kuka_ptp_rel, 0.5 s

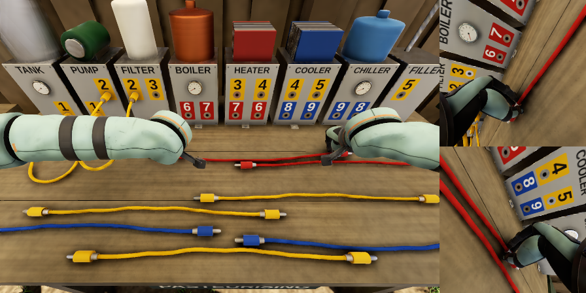R joints 85 81 -68 115 72 -89 82, 600 -315 14, 6 -34 -94, 100 3 6, 7, tips 13 29 104, 17 47 106, 3 51 105. L joints 103 54 -81 111 86 -114 114, 587 144 14, 5 34 -94, -100 -2 -6, 7, tips 14 -29 104, 19 -46 105, 4 -51 105. Torso joints 113. Base. Head 0 27. Camera 249 0 393, 70 0 -71, 0 -100 0

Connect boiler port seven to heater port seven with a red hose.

R: PTP_REL {A1 4.04, A2 3.22, A3 3.01, A4 1.08, A5 7.19, A6 -1.01, A7 -5.92}
R: GRIP(0.0)
R: SET_thumb({thumb_x -0.7, thumb_y -5.5, thumb_z 3.2})
R: SET_index({index_x 0.5, index_y 3.3, index_z 1.5})
L: PTP_REL {A1 4.13, A2 3.08, A3 3.03, A4 1.92, A5 4.84, A6 -0.53, A7 -4.88}
L: GRIP(0.0)
L: SET_thumb({thumb_x -1.3, thumb_y 4.9, thumb_z 2.8})
L: SET_index({index_x -0.1, index_y -3.4, index_z 2.7})
L: SET_middle({middle_x -0.1, middle_y -1.5, middle_z 1.0})
